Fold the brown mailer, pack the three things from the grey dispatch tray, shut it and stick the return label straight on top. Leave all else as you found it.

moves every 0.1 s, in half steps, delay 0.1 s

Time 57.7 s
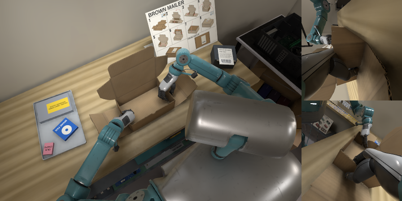C560 R514717381507599488415500448017t515530624i522562625m508562625e592691376 L459719356464572560415501448000t516462624i521451625m506449625e424689252

R480474533525500515500m497508500
R482490536525500515500i499502500
R499498531524500514500
R520502523520500511500
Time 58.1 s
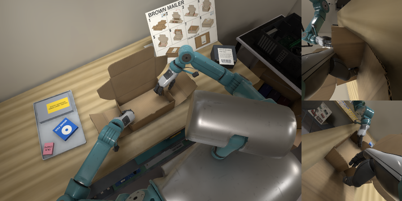C560 R510712387496600507415500447042t515518624i522576625m505575625e593689377 L459719356464572560415501448000t516462624i521451625m506449625e424689252

R528502516507500505500
R521500513497500499500
R508498507494500497500
R495492499
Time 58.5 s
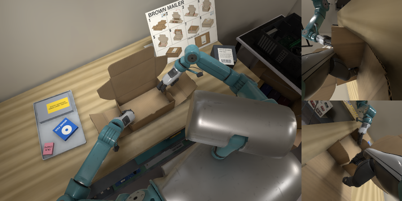C560 R515712391491599514415500447043t515518624i521576625m504576625e599689376 L459719356464571560415501448000t516462624i521451625m506449625e424689252

R488476486
R484458477499500498500
R486442471
R495436475498500501500
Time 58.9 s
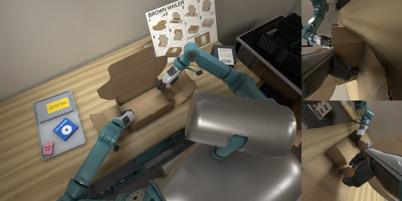C560 R513707389492599512415500447043t515517624i521576625m504576625e596688378 L459719356464572560415501448000t516462624i521451625m506449625e424689252

R532448500495500507500
R571466526493500511500
R591484542493504511500 Lt509462477i496526485
R593496548493508508500
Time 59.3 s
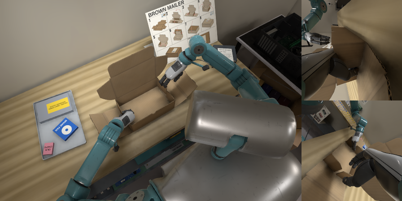C560 R519696389488599509415495448043t515517624i521576625m504576625e601684379 L459719356464572560415501448000t516462624i521451625m506449625e424689252

R590502552495510507500
R590504552497510506500
R589506550495510507500
R585512548494510510500
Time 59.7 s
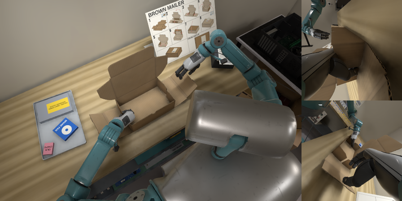C560 R538696399482598507412487454043t515517624i521576625m504576625e618683375 L459719356464571560415501448000t516461623i522450625m506449625e424689252

R570530540492508518500
R549544529491506524500
R527534514493504516500
R507514505
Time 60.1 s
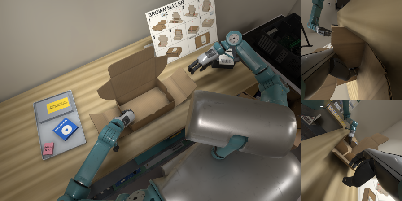C560 R553701407470595502412473460043t515517624i521576625m504576625e629684368 L459719356464571560415501448000t516461623i522450625m506449625e424689252

R498502501500500500500
hold
hold
R474476487505498485500
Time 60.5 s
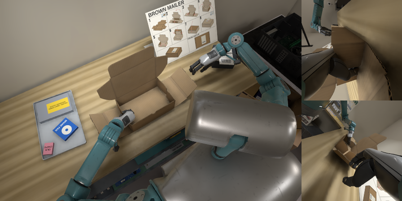C560 R554703408467594501413470461043t515517624i521576625m504576625e629685367 L459719356464571560415501448000t516461623i522450625m506449625e424689252

R447454473512494472500
R421460463512492472500
R404486458508492482500
R395500455506492487500
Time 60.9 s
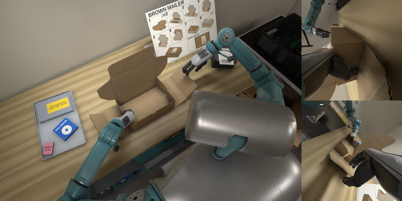C560 R542696402483598507411487456043t515517624i521576625m504576625e622682373 L459719356464571560415501448000t516461623i522450625m506449625e424689252

R394504453506490490500
R394506453506490490500
R399512457505492493500
R416528468506494494500
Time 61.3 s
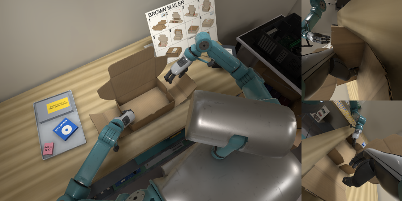C560 R520697392491599510414497449043t515517624i521576625m504576625e604683379 L459719356464571560415501448000t516461623i522450625m506449625e424689252

R440546477505496497500
R462558487
R475560493501498502500
R477542492
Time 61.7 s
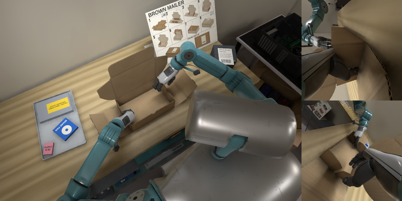C560 R509707388493599513415500447043t515517624i521576625m504576625e593687378 L459719356464571560415501448000t516461623i522450625m506449625e424689252

R477518488
R477504488
R481500490
R491498496
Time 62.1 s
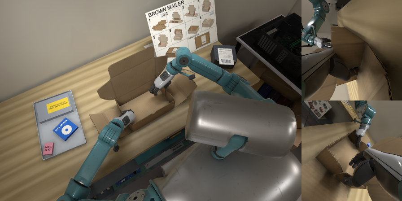C560 R504711386492599513415500447043t515517624i521576625m504576625e590689377 L459719356464571560415501448000t516461623i522450625m506449625e424689252

R502492499497500499500
R515474503
R527456503
R536444502
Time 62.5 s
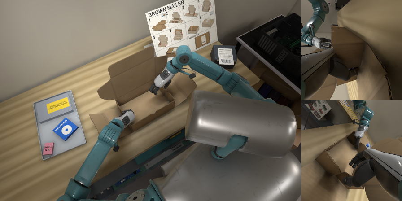C560 R506707385492599512415499447043t515517624i521576625m504576625e590688377 L459719356464571560415501448000t516461623i522450625m506449625e424689252

R543440503
R563452517496500505500
R583470531493502511500
R593488541491504512500
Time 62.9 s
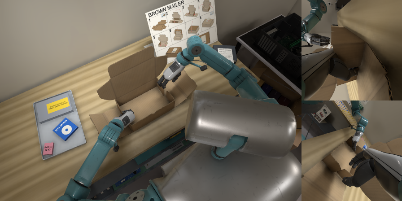C560 R517696388489599510415496447043t515517624i521576625m504576625e597684380 L459719356464571560415501448000t516461623i522450625m506449625e424689252

R590498547493508508500
R587502551495510507500
R587504551497510506500
R589506550495510507500
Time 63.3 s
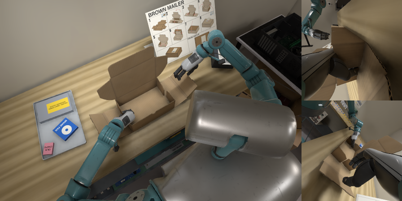C560 R536695398482598507413488452043t515517624i521576625m504576625e614683376 L459719356464571560415501448000t516461623i522450625m506449625e424689252

R584514549493510508500
R569532539491508517500
R548548527491506524500
R525536515494504517500
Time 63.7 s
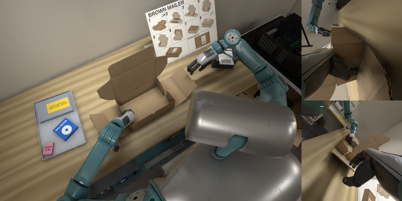C560 R552700407472596503412476459043t515517624i521576625m504576625e627682370 L459719356464571560415501448000t516461623i522450625m506449625e424689252

R507516505497502506500
hold
hold
hold
hold
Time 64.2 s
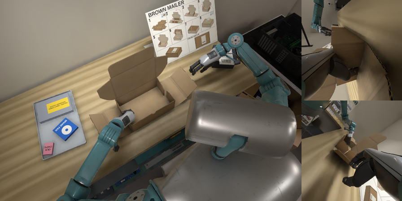C560 R554703408467594501413470461043t515517624i521576625m504576625e629685367 L459719356464571560415501448000t516461623i522450625m506449625e424689252

hold
R497500499
hold
hold
R498500501
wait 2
R502514503497498511500
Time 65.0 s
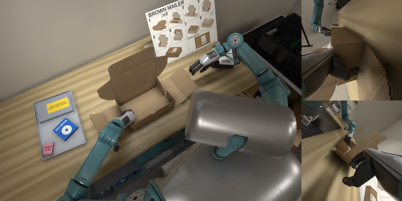C560 R553703408467594501413470461043t515517624i521576625m504576625e629685367 L459719356464571560415501448000t516461623i522450625m506449625e424689252

R506526506491496521500
R506534506490496527500
R505534504490496527500
R498534501492498518500
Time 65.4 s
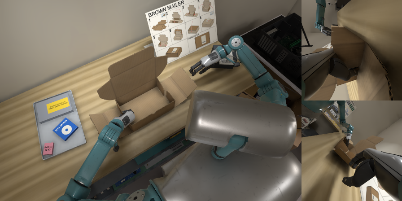C560 R554707409456590496418458461043t515517624i521576625m504576625e628689365 L459719356464571560415501448000t516461623i522450625m506449625e424689252

R491532496494498510500
R481518490
R476504486499500503500
R466486481499500505500
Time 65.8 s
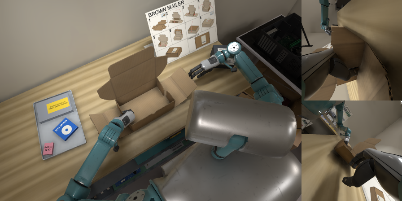C560 R552713408447585491424448461043t515517624i521576625m504576625e625694363 L459719356464571560415501448000t516461623i522450625m506449625e424689252

R458474476497498511500
R446470471494492517500
R437476467490486519500
R435482468494482513500
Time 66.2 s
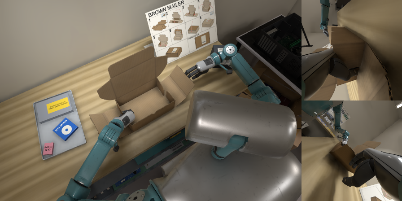C560 R543708402441580488429442461043t515517624i521576625m504576625e622697362 L459719356464571560415501448000t516461623i522450625m506449625e424689252

R442488471499484505500
R451494475496486509500
R457502478492486514500m499501501
R458506480489486518500
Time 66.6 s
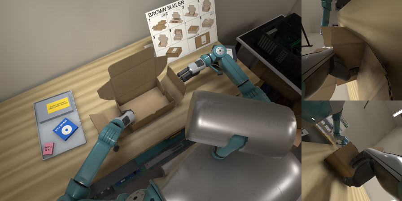C560 R531705396437575478438435456043t515517624i521576625m504575625e613700364 L459719356464571560415501448000t516461623i522450625m506449625e424689252

R458504480489488518500
R457500478492494514500
R458498476
R462494471502502496500i500501501m501500500
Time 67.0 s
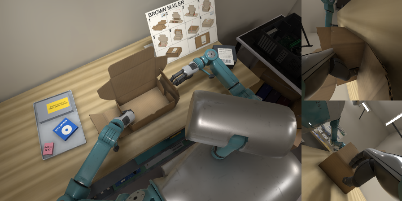C560 R522705391431564467451425456043t515517624i521575625m503576626e604703363 L459719356464571560415501448000t516461623i522450625m506449625e424689252

R466490469508502486500
R467490471513502479500
R464494474515504475500 Lt509463479m499511494
R466500481515506475500i500504500 L500508500
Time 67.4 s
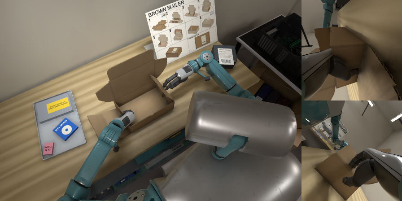C560 R515704385436571471444431453042t515517624i521573625m504576626e603704363 L458720356464571560415500448000t517461623i522449626m506450624e424689252

R468506484515504478500
R471514487513504479500i500507501
R476518486514504476500i500507501 Lt506464479m498511494
R483516491516504472500
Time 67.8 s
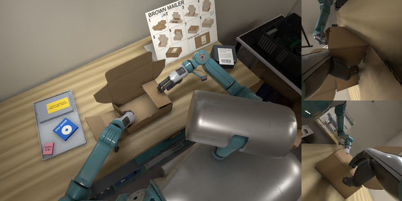C560 R510704382448583481433446449044t515517624i521576625m504576626e602701367 L458720356463570561415500448000t518461623i522449626m507451624e424689251

R488516495518504471500
R491518496519506468500i501500500
R492522498519506466500i500498500
R493522500519506466500m500498499
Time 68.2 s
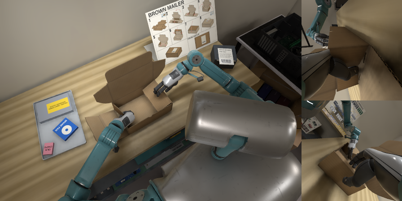C560 R507707380465593494423467446046t515517624i521579626m504577626e599697371 L458720356463570561415500448000t518461623i522449626m507451624e424689251

R493522500519506468500i500497500
R496520500516506472500i500497500
R498518501515504478500i500497500
R498510501508502486500i500497500
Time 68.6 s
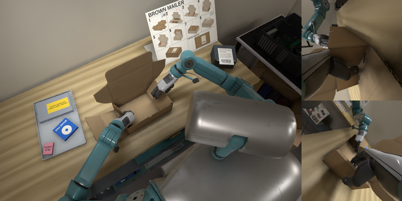C560 R507711380487599508416493446044t515517624i521578626m504576625e594692374 L458720356463570561415500448000t518461623i522449626m507451624e424689251

Ri500497500m499499501
R501502502
Rm500500501
hold
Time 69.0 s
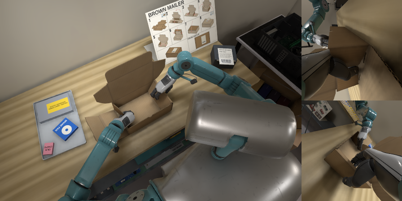C560 R507712380493599511415500447043t515517624i521576626m504575625e592691375 L458720356463570561415500448000t518461623i522449626m507451624e424689251

hold
R490506494504500502500t500503501m500496500
R482508489507500505500t500504501m500494500
R483512487511500507500t500505500
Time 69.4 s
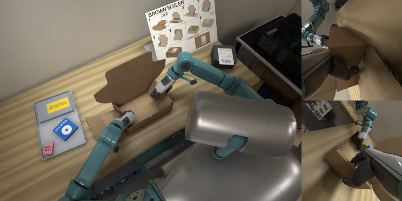C560 R506713380492599513415500447041t515518624i521575626m504574626e592692375 L458720356463570561415500448000t518461623i522449626m507451624e424689251

R492514491514500508500t500505500m500501500
R501514497514500508500t500509498i500494499m500498499 Lt505464479i495529484m498511493
R505514501514500508500t502525493i499484496m500492497
R508512502514500508500t504538486i499476493m501486495 Lm499509494
